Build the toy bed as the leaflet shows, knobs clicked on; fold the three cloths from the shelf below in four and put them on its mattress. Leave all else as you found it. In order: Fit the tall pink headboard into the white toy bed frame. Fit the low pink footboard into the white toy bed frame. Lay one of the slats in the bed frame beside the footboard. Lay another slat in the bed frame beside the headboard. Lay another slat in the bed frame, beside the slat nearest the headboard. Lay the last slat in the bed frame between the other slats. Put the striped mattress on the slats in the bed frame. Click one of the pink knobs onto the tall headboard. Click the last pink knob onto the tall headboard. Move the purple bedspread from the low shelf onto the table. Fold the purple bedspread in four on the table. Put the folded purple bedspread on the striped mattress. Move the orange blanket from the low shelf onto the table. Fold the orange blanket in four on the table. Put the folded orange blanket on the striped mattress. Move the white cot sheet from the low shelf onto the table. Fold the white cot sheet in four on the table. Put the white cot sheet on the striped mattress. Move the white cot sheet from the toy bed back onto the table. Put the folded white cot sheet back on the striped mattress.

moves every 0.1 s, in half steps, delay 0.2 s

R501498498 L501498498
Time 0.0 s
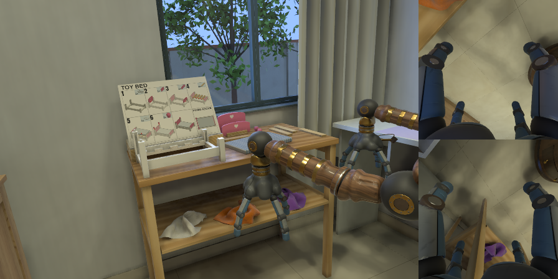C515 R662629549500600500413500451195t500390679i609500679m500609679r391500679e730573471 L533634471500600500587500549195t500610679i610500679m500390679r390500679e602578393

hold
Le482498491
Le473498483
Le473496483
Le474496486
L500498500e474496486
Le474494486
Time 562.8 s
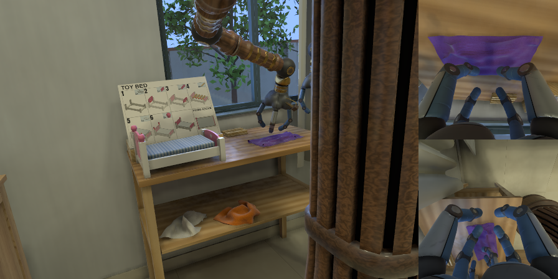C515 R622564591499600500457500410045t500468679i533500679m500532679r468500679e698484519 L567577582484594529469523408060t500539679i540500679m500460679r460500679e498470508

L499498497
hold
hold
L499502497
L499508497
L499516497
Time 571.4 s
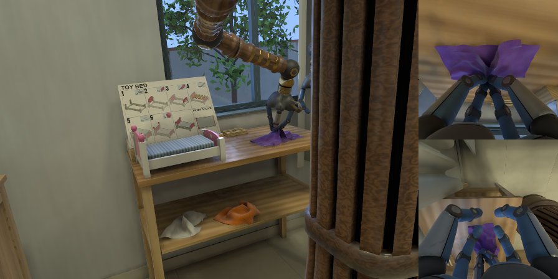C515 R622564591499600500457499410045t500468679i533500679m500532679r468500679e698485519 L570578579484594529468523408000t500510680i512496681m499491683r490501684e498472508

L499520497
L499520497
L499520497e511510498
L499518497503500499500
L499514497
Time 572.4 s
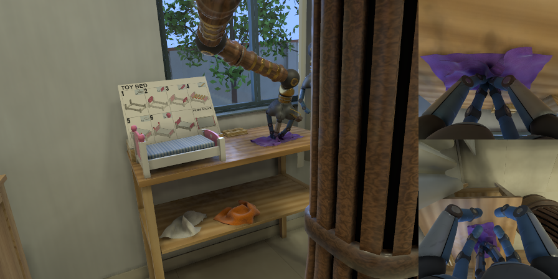C515 R622564591499600500457500410045t500468679i533500679m500532679r468500679e698484519 L570588579484594530469524408000t500510680i512496681m499491683r490501684e500478507

Lt500484491i477504486m501525485r528499484
Lt500482489i474504484m501528482r531499482
Li474504483m501529482r532499482
L498500499t500498496i490504491m501511491r514499492
L497500501t500525500i525504501m501478498r482499499
L497498501t500544500i544504500m500455498r454499497
L497496501t500546502i539502501r453498496
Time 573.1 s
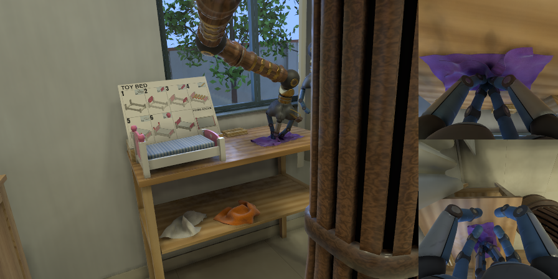C515 R622564591499600500457499410045t500468679i533500679m500532679r468500679e698484519 L570588579484594530469524408000t500511680i512496680m500491682r491501683e500478507

L497502498t500533500i539501499m500471499r468499497
L497506498t500529499i530500498m500485498r484500498
L497504498t500526500i527499499
L497502498500500500500t500522501i523499500
Lt500513502i512499502m500502500r503500499
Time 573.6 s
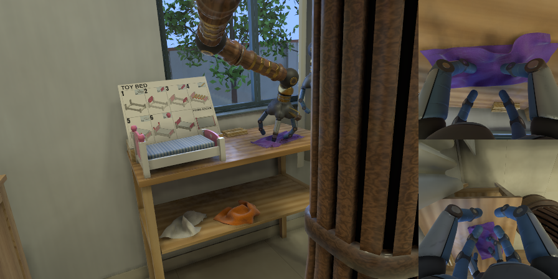C515 R622564591499600500457500410045t500468679i533500679m500532679r468500679e698484519 L569586580484594530468524408088t500553676i553501676m500446679r446500680e500478507

L495504497t500496502i491499502m500511498r512500497
L495500497t500486500i478499499m500522494r522500494
L496500500t500479497i469499494m500529490r529500490
L496498502t500484497i478499495m500519494r519500494
L498496503t500509504i514499505m500478506r477500506
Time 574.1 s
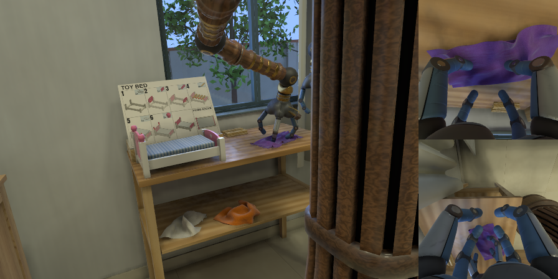C515 R622564591499600500457499410045t500468679i533500679m500532679r468500679e698484519 L569586580484594529469523408092t500561677i559501676m500449678r450500677e500478507

L496500502t500515505
L496502502i519500505
L496504502t500507501
L497504501t500506501i507500501
L496502500t500506501i507500501
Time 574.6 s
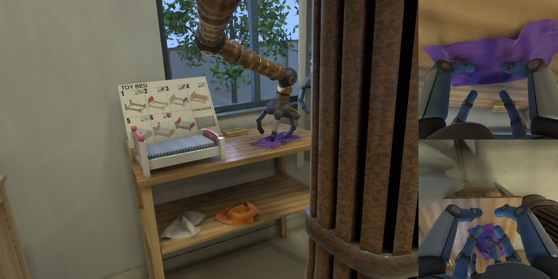C515 R622564591499600500457500410045t500468679i533500679m500532679r468500679e698484519 L568586582484594530469524408088t500553678i553500678m500446679r446500679e500478507

L496500500t500507502i508499501
L497500501i508499501
L497498501i507499501
Li505499501
L496500500
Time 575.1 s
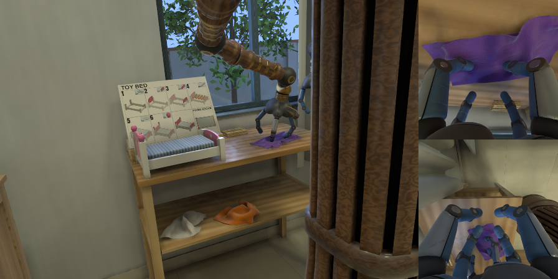C515 R622564591499600500457499410045t500468679i533500679m500532679r468500679e698484519 L568585583484594529469523408097t500559679i559501679m500442679r441500679e500478507

L497498501t500503500
L497498501t500502500
L496500502i501499501
L496502502i501498500
L496500502t500499500i500498500
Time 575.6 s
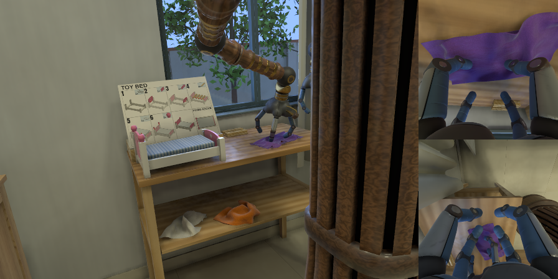C515 R622564591499600500457499410045t500468679i533500679m500532679r468500679e698484519 L568585583484594530469524408100t500562679i561500679m500442679r441500679e500478507

L496498502
Lt500498500i500499500
L497496501i499500500
L497496501t500499499
L497496501i498501500
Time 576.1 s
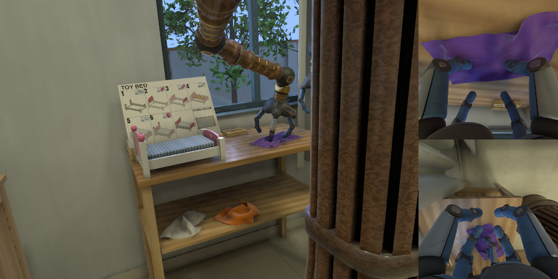C515 R622564591499600500457499410045t500468679i533500679m500532679r468500679e698484519 L567585585484594530468524408099t500561679i561499679m500442679r441500679e500478507

Lt500499500
hold
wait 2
L499494497
L499490497
L498486496
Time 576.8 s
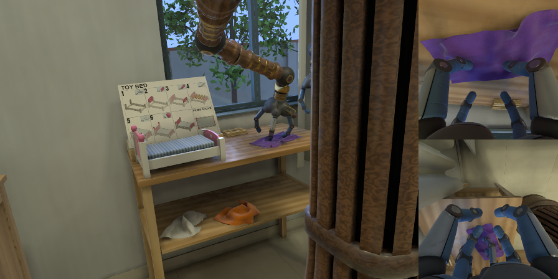C515 R622564591499600500457499410045t500468679i533500679m500532679r468500679e698484519 L567585585484594530468524408097t500559679i559500679m500442679r441500679e500478507

L498484496
L496488495500496500500
L495494492500492500500
L496498491500490500500
L498498489500490500500
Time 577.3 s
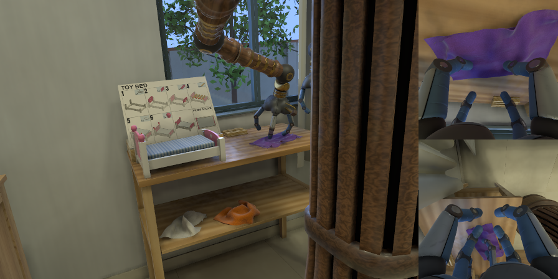C515 R622564591499600500457499410045t500468679i533500679m500532679r468500679e698484519 L566582585484594530470524408097t500558679i559500679m500442679r441500679e499476507

L496498488500490500500
L496498488500490500500
L496498491500492500500
L496500491500494500500
L497500493500496500500
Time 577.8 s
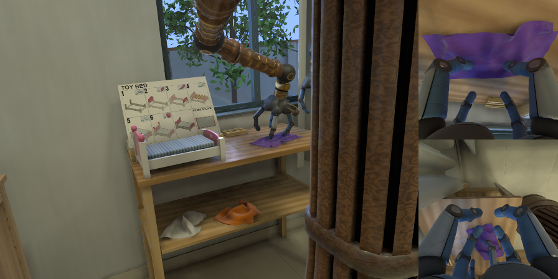C515 R622564591499600500457499410045t500468679i533500679m500532679r468500679e698484519 L565582583481594528479524405097t500558679i559500679m500442679r441500679e499477507

L497498493500496500500
hold
hold
hold
L498508499
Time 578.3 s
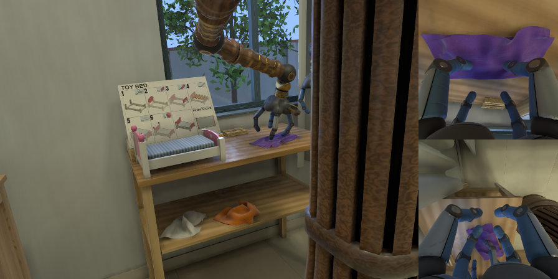C515 R622564591499600500457499410045t500468679i533500679m500532679r468500679e698484519 L565582581480594527482524404097t500558679i559500679m500442679r441500679e498477507

L499518497e514510500
L499514497
hold
hold
hold
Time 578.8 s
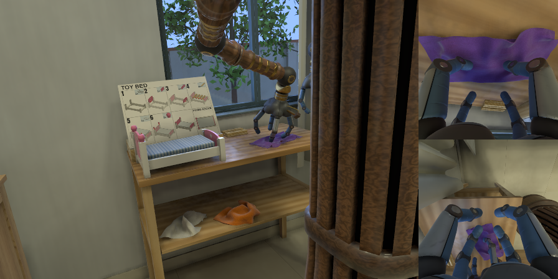C515 R622564591499600500457499410045t500468679i533500679m500532679r468500679e698485519 L565585581480594527483524404097t500558679i559500679m500442679r441500679e500478507

hold
L498502499
hold
L499502497
L497502498
L497502498t500501500
L498504499
L498504499502500501500i500501500
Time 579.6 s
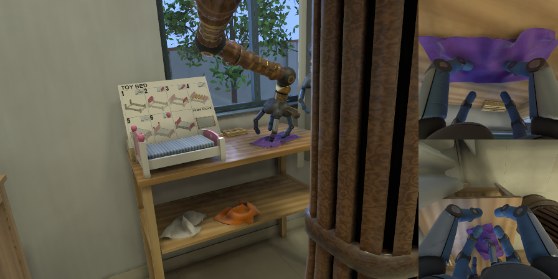C515 R622564591499600500457500410045t500468679i533500679m500532679r468500679e698485519 L565585582480594527483524404097t500558679i559500679m500442679r441500679e500479507

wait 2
Lt500496500i495500500m500505500r505500500
L498506496
L499506494t500496500i495500500m500505500r506500500
L500506496t500496501i496501501m500505500r505500500
L500506496t500496501i496501501m500505500r505500500
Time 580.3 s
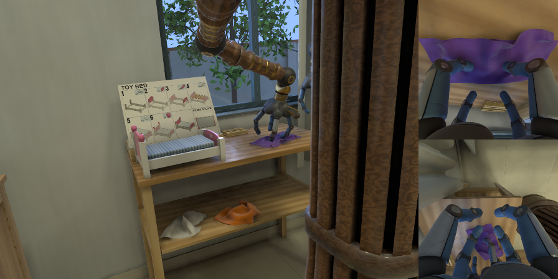C515 R622564591499600500457499410045t500468679i533500679m500532679r468500679e698485520 L565585582480594527482523404092t500556679i556499679m500444679r443500679e500479507

L502506494t500496501i496501501m500505500r505500500
Lt500496500i495501500m500505500r505500500
L500506496t500496500i495502500m500505500r505500500
L499506494t500496500i495502500m500505500r505500500
L500506493t500496501i495502500m500505500r505500500
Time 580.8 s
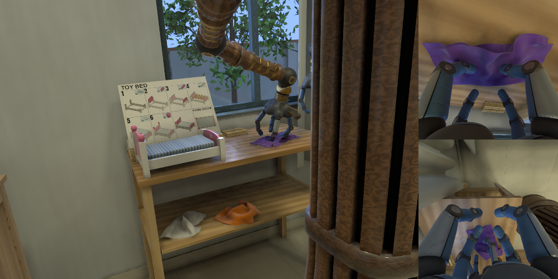C515 R622564591499600500457500410045t500468679i533500679m500532679r468500679e698485520 L565586581480594527482523404076t500547679i548498679m500451679r451500679e500479507

L502506494t500497501i496501501m500505500r505500500
Lt500497501i496501501m500505500r505500500
L500506496t500497501i496501501m500505500r505500500
L500506493t500497501i495501500m500505500r506500500
L500506493t500497501i495501500m500506500r506500500
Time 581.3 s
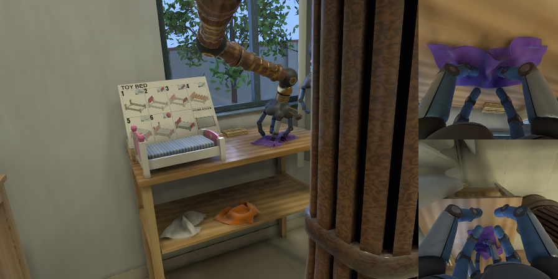C515 R622564591499600500457500410045t500468679i533500679m500532679r468500679e698485520 L566587580480594527482523404059t500538678i539499679m500460679r460500679e500480507

L500506496t500497501i496501501m500506500r506500500
L500506496t500497501i496501501m500506500r506500500
L502506494t500497501i496501501m500506500r506500500
Lt500497501i495502500m500506500r506500500
L499506494t500497501i495502500m500506500r506500500
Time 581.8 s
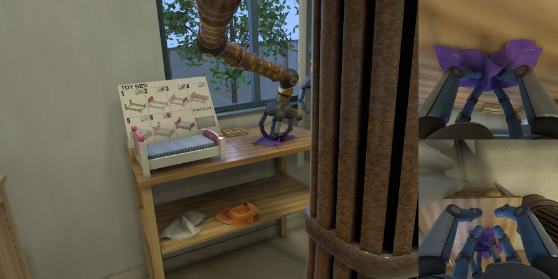C515 R622564591499600500457500410045t500468679i533500679m500532679r468500679e698485520 L567587579480594527483524404044t500530678i531498679m500467679r467500679e501480507

L500506493t500497501i496502501m500506500r506500500
Lt500497501i496501500m500506499r506500499
L500506496t500497501i496501500m500506499r506500499
L502506494t500497501i496501501m500506500r506500500
Lt500498501i497501501m500505500r505500500
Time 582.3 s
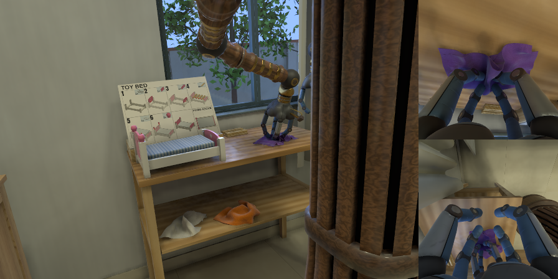C515 R622564591499600500457499410045t500468679i533500679m500532679r468500679e698485520 L567588578480594527482524404025t500521678i522499678m500477679r477500679e501480507

L500506493t500498501i497501501m500505500r505500500
Lt500497501i496501500m500506499r506500499
L499506494i496502501m500506500r506500500
L500508496t500497501i495503500m500506499r506500499
L502508494t500496501i497503500m500508499r507499499
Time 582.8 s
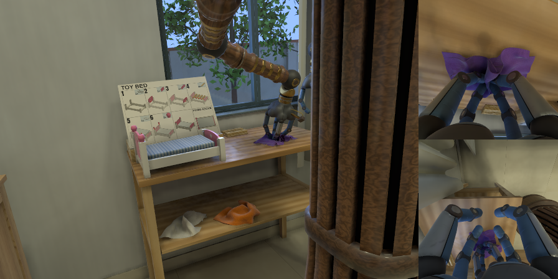C515 R622564591499600500457500410045t500468679i533500679m500532679r468500679e698485520 L568588577480594527482524405011t500514678i516497679m500484680r484500679e501481507

L500510493t500501500i500503499m499509498r508499498
L500510493m499505497r510500499
L503508492t500492496i487504494m499516491r514500492
Lt500484492i476503487m498527483r524499483
Lt500478488i468504480m497535476r532499475
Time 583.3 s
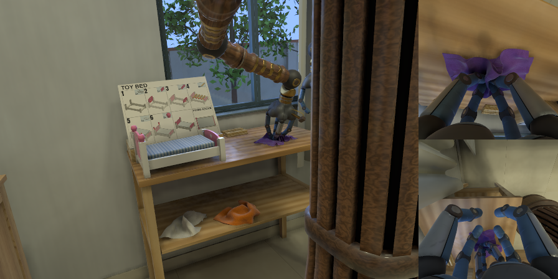C515 R622564591499600500457500410045t500468679i533500679m500532679r468500679e698485520 L569588576480594528482524405007t500512679i515496679m502485682r487501681e501481507

hold
Lt500480487
L498506496i469505479
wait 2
L498504496
L498500496
L498494496
L498486496
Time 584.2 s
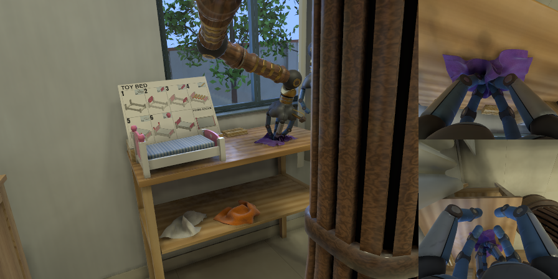C515 R622564591499600500457499410045t500468679i533500679m500532679r468500679e698485520 L569588576480594528482524405005t500510678i513495679m502486681r489501680e501481507

L499480497
L499476497
L498474499
L498474499
L499478497
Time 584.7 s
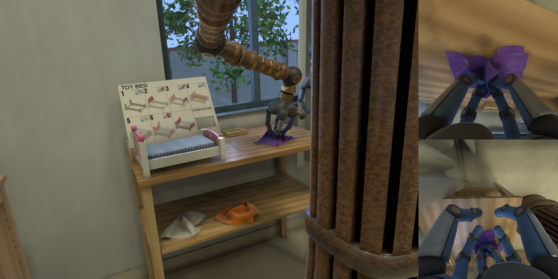C515 R622564591499600500457499410045t500468679i533500679m500532679r468500679e698485519 L569584576480594527482524405005t500510678i513495679m502486681r489501680e500479507

L499484497e508488503
L499488497
L499490497
L499494497
hold
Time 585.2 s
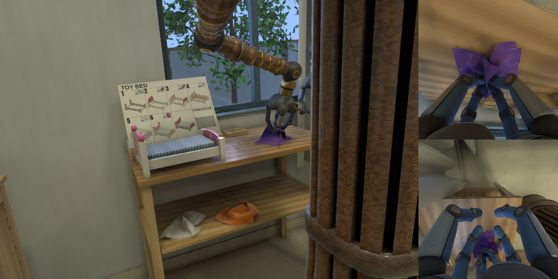C515 R622564591499600500457499410045t500468679i533500679m500532679r468500679e698484519 L569580576480594527482524405005t500510678i513495679m502486681r489501680e499476507

hold
L499490497
L499482497
L498476499
L499470497
L498460496
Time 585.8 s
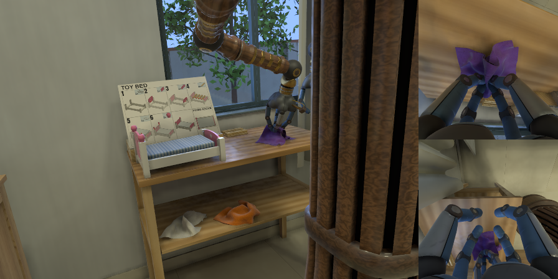C515 R622564591499600500457499410045t500468679i533500679m500532679r468500679e698484519 L569577576480594527482524405005t500510678i513495679m502486681r489501680e498475508

L497454498
L498452499e500474504
L498454496e500472504
L494456494e498478503
L491458492e488480500
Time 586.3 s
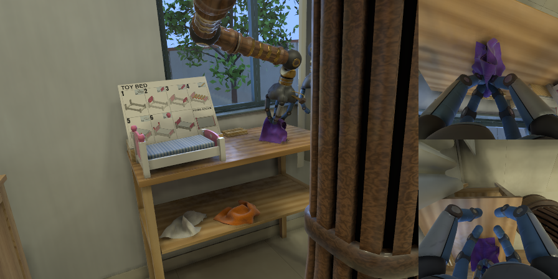C515 R622564591499600500457499410045t500468679i533500679m500532679r468500679e698484519 L569567576480594528482524405005t500510678i513495679m502486681r489501680e496469508

L485462490500502500500e484482499
L479464489500506500500e473480497
L474466486500508500500
L470470481499508502500
L468472480499510502500
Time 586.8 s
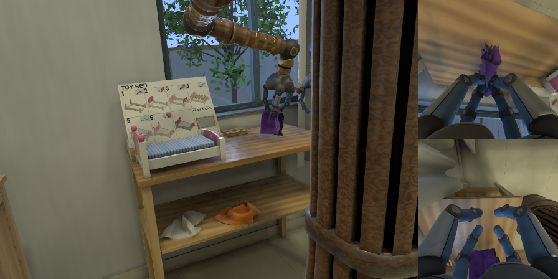C515 R622564591499600500457499410045t500468679i533500679m500532679r468500679e698485519 L566556574480594528480525405005t500510678i513495679m502486681r489501680e490462508

L465478477498510499500
L462478478498510499500e455484488
Re495494504 L462476478500510500500e459480490
L462476478500508500500e463480488
L462476478500508500500
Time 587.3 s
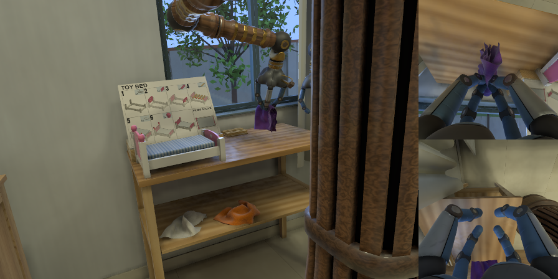C515 R622564591499600500457499410045t500468679i533500679m500532679r468500679e698485519 L557549569483594530471524407005t500510678i513495679m502486681r489501680e477457505

L462480478499510502500
L464476479499510502500
L463478476498510499500
L465478477498508499500
L467478481500508500500e470480483
